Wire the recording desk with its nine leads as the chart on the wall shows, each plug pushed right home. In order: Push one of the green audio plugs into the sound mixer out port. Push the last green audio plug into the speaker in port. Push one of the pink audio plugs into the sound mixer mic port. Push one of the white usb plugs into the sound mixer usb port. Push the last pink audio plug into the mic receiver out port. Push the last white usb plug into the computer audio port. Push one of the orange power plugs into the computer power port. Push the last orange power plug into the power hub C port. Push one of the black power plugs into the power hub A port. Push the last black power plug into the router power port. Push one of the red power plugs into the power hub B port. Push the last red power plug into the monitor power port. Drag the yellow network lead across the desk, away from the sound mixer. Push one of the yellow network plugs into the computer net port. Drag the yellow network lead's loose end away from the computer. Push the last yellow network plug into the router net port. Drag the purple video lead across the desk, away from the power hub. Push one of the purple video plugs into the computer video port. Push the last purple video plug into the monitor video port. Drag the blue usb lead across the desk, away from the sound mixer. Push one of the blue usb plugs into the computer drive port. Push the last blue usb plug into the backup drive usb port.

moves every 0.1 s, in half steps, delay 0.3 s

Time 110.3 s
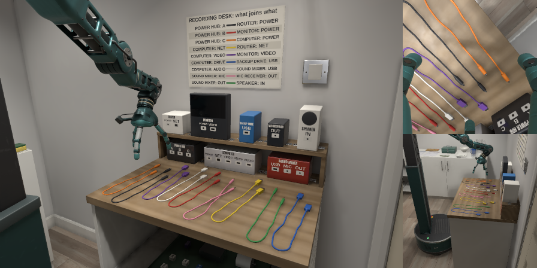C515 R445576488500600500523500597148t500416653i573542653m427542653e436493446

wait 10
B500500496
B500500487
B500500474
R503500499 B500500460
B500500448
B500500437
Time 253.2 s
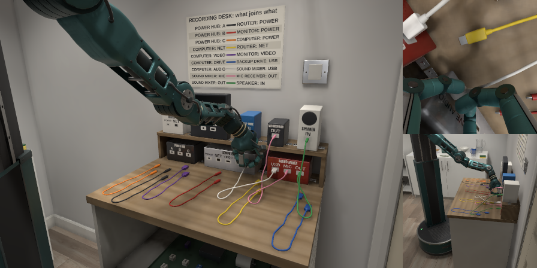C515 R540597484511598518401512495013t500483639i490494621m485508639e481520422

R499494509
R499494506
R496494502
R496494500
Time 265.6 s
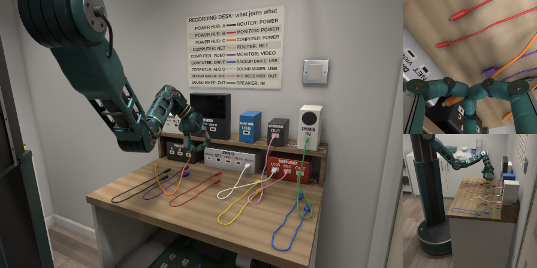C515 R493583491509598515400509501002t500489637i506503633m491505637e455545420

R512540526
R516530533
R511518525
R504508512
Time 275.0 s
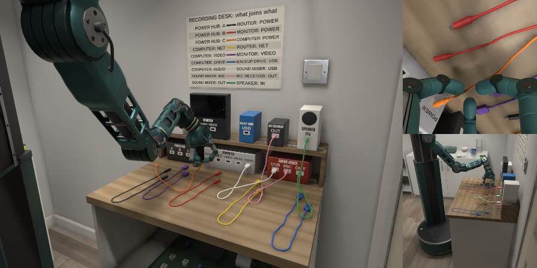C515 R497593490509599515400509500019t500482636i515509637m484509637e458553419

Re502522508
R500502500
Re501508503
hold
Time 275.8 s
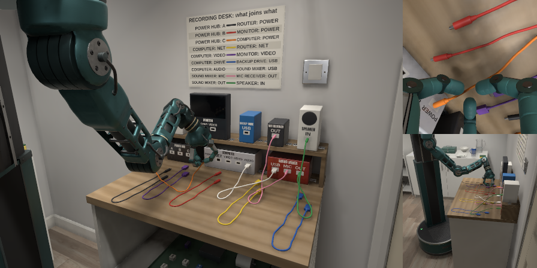C515 R497593490509599515400509500019t500482636i515509637m484509637e459560422

R451470527495476501500
R429470537492470502500
R417488537490470501500
R412500538492470502500
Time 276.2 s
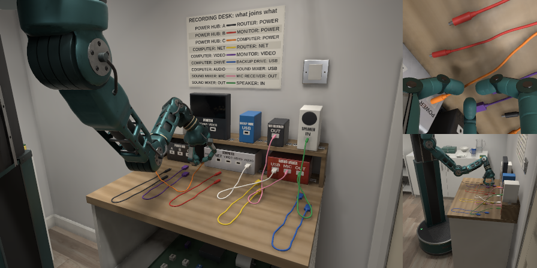C515 R492590493507599514401508492020t500482636i516509637m484509637e457559424

R409506539492468502500
R408506541493468503500
R406508540493470503500
R406508540493470503500
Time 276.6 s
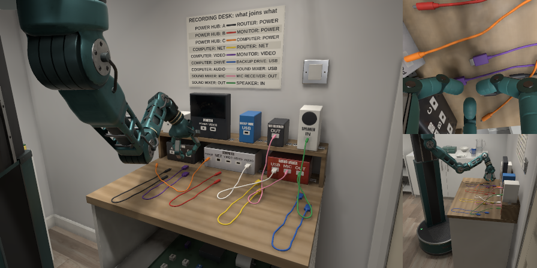C515 R475589500504600508405506470020t500481636i516509637m484509637e450555429

R408508538493470500500
R406508540493470500500
R413508537493472503500
R445504523496482502500
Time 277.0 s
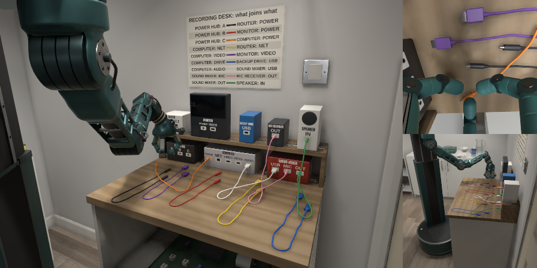C515 R456591509501600503413503450020t500481636i516509637m484509637e442549434

R479500508499492502500
hold
R503500499
R504506500
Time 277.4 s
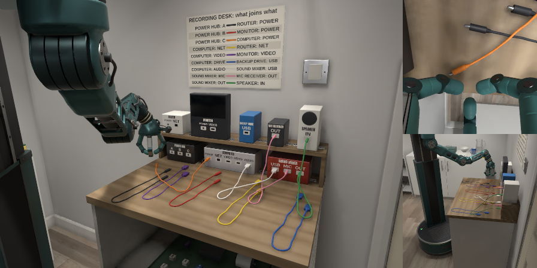C515 R443592514500600499421500439020t500481636i516509637m484509637e436543438

R512526503502504501500
R523546504502508501500
R524556503500510500500
R517548503
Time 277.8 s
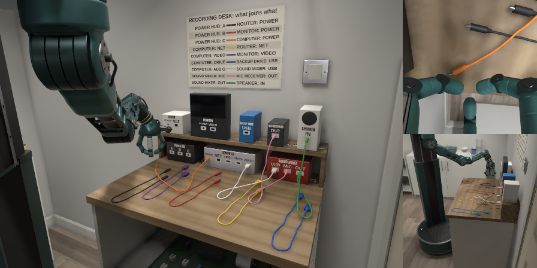C515 R444594514500600500420500439020t500481636i516509637m484509637e437543438

R506536501
R503526499
R500518500
R500514500
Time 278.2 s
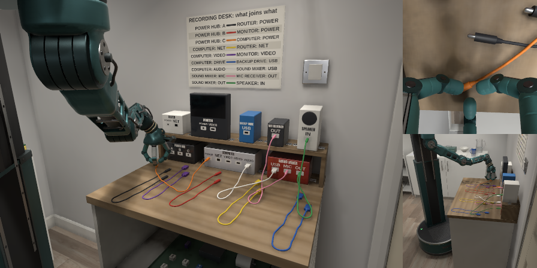C515 R448604514500600500418500443020t500481636i516509637m484509637e439542439

hold
hold
R500502500
hold
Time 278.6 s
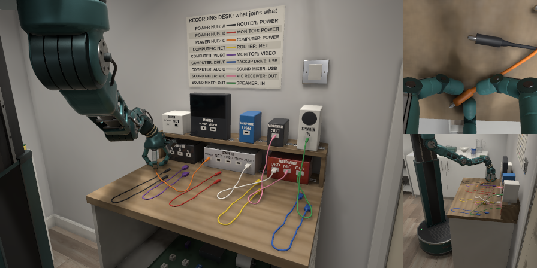C515 R448606514500600500418500443020t500481636i516509636m484509637e439542439

Rt500503500i498499501m503499500
Rt500505500i496498501m504497500
Rt500505500
Rt500504500i496498500m505497500
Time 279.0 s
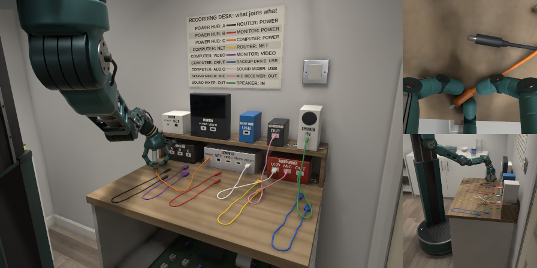C515 R448606514500600500418500443020t500481636i516509636m484509637e439542439

Rt500504500i496498500m501500500
Rt500499500i496498500
Rt500501499i498499499m504498498
Rt500504497i495497496m508496495
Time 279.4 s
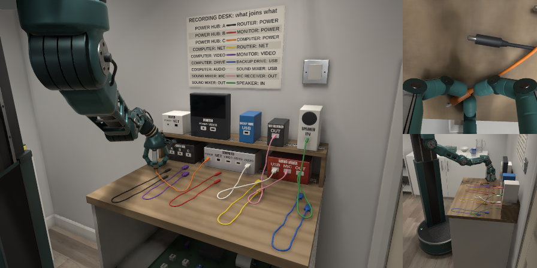C515 R448606514500600500418500443011t500487637i512507637m488507637e439542439

Rt500507496i492496494m510494493
Rm510494493
R500502500503500499500
R500502500513500501500i495497497m509495494
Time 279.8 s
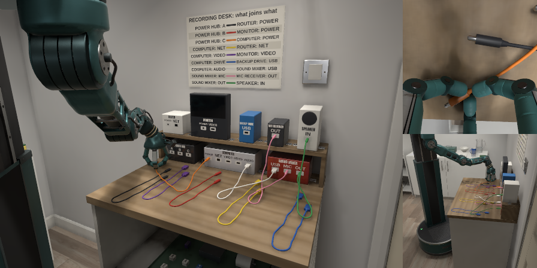C515 R448607514500600500418500443008t500487637i510506635m489507637e439542439

R500502500524500503500t500505497i496497498m508495495
R501502498530500504500t500506496i495497497m509495494
R501504498531500502500i494496496m510494493
R501506498531500502500t500507495
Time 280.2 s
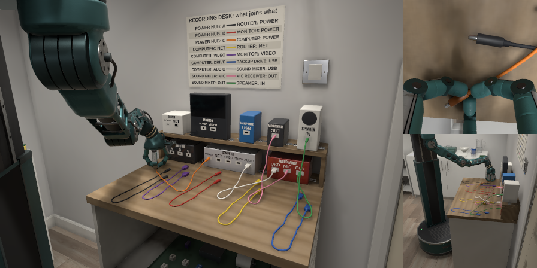C515 R448607515499600508418504443007t500488637i509505635m489506637e439549434

R500508500530502501500
R500508500520500502500
R499506502
R501496503502500501500
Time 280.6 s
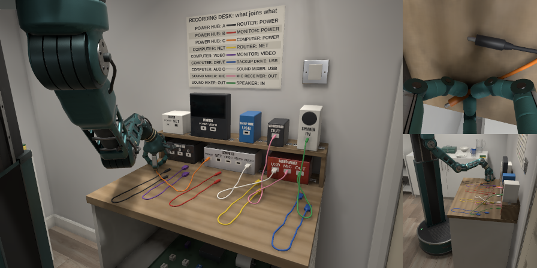C515 R448606515498596529417515446007t500488637i509505634m489506637e440560423

R501482503
R501466503
R499454502t500506496i495497497m509495494
R499466497t500505497i496498498m508496495
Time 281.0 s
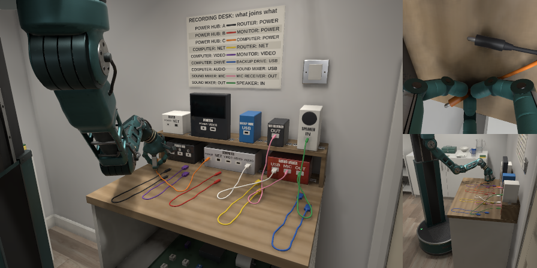C515 R448604515497595532417516446007t500488637i509505635m489506637e440562421

hold
R500500500
Ri496497497
hold
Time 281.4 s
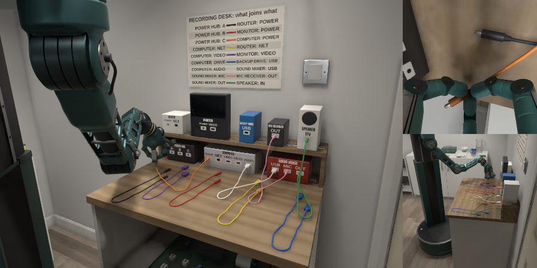C515 R448598515497594533417517446007t500488637i509505635m489506637e440561422

hold
R505474496500512500500
R510450494500526500500
R515438495500532500500
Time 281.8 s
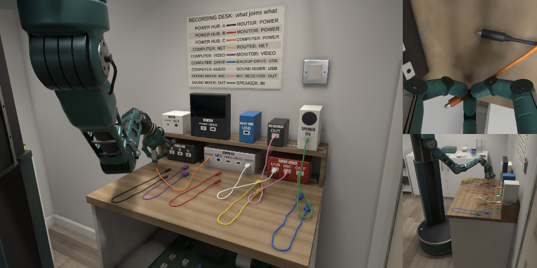C515 R448598515497594533417517446007t500488637i509505635m489506637e440561422

R518448492497532501500t500507496i494497496m509495493
R530460488497532501500t500506496i495497496m508495494
R543472486497532501500i496497497
R561490483498532499500
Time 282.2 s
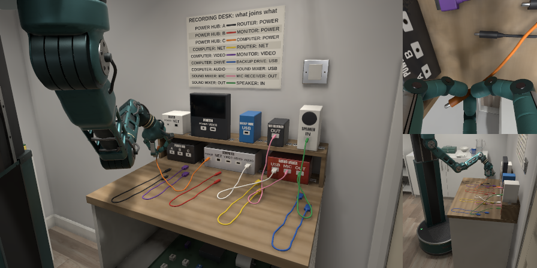C515 R451587514504594533408516463007t500488637i509505635m489506637e439557426

R571504482498532499500
R573512483497532501500
R569510490497530501500
R555506509498520499500
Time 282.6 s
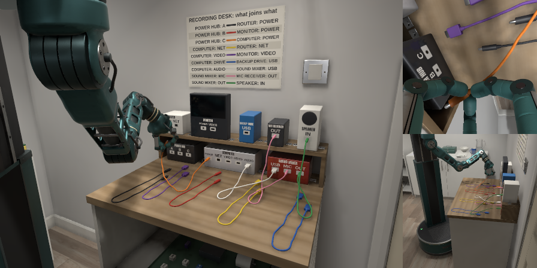C515 R462585510511595530402516485007t500488637i509505635m489506637e442555428

R540504526
R527502533
R519500530
R514498527
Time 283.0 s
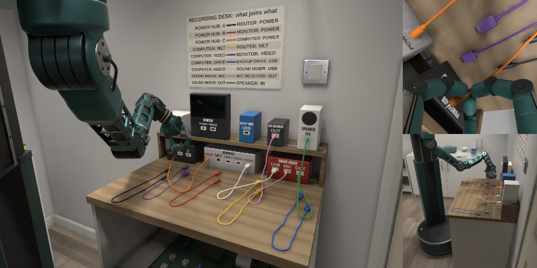C515 R473586511515595527401515499007t500488637i509505635m489506637e446553431

R511498521
R506500513
hold
R500500500
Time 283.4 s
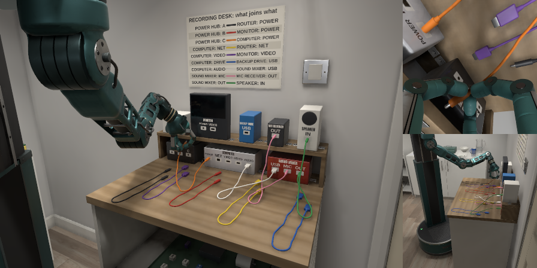C515 R478586517515595527401516499007t500488637i509505635m489506637e448546436

hold
R501498498
R500494500
R500488500
R498484499
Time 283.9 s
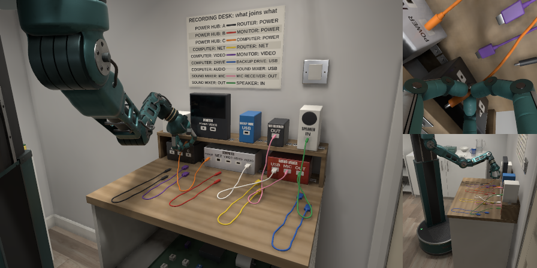C515 R478586518515595527401516499007t500488637i509505635m489506637e448545437

R498484496
R499482497
R499480497i494497497m510494493
R498480499t500508495i494496497m511494492
